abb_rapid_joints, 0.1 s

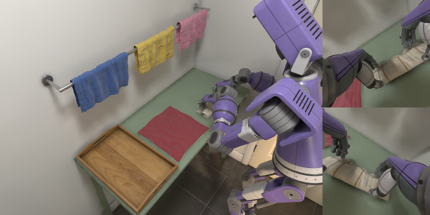R joints 16 35 -9 117 23 -67 26, 441 -241 51, 3 9 -100, 100 -1 3, 51, tips 15 14 124, 21 80 125, 4 80 125, -12 81 122. L joints 48 4 -64 98 -5 -87 66, 434 -102 52, 3 -8 -100, -100 1 -3, 46, tips 15 -16 125, 21 -77 125, 4 -77 125, -13 -77 122. Torso joints 482. Base. Camera -2 832 972, 49 -55 -68, -76 -65 -2
T_ROB_R: MoveAbsJ [16.3,34.8,-9.0,117.1,23.4,-67.0,26.0], vmax, fine, tool0;
T_ROB_R: g_MoveTo 51.2;
T_ROB_R: Set_thumb [14.9,13.6,124.1];
T_ROB_R: Set_index [21.4,79.7,125.5];
T_ROB_R: Set_middle [3.7,80.0,125.2];
T_ROB_R: Set_ring [-12.4,80.8,121.7];
T_ROB_L: MoveAbsJ [48.3,4.2,-63.7,98.4,-5.3,-86.5,66.0], vmax, fine, tool0;
T_ROB_L: g_MoveTo 45.9;
T_ROB_L: Set_thumb [15.1,-16.1,124.7];
T_ROB_L: Set_index [21.2,-76.9,125.2];
T_ROB_L: Set_middle [4.3,-77.1,125.4];
T_ROB_L: Set_ring [-12.6,-77.1,121.8];
Set_torso [482.5];
Set_base [0.0,0.0,0.0];

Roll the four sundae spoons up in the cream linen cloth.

T_ROB_R: MoveAbsJ [16.1,34.5,-9.5,116.1,23.1,-66.5,25.8], vmax, fine, tool0;
T_ROB_R: g_MoveTo 51.5;
T_ROB_R: Set_thumb [15.0,13.9,124.1];
T_ROB_R: Set_index [21.4,79.9,125.5];
T_ROB_R: Set_middle [3.8,79.6,125.1];
T_ROB_R: Set_ring [-12.3,80.3,121.7];
T_ROB_L: MoveAbsJ [47.7,4.3,-63.7,97.6,-5.2,-85.6,66.1], vmax, fine, tool0;
T_ROB_L: Set_thumb [15.3,-16.0,124.6];
T_ROB_L: Set_index [21.1,-77.0,125.2];
T_ROB_L: Set_middle [4.3,-77.2,125.5];
T_ROB_L: Set_ring [-12.6,-77.3,121.8];
Set_base [0.2,0.0,0.0];
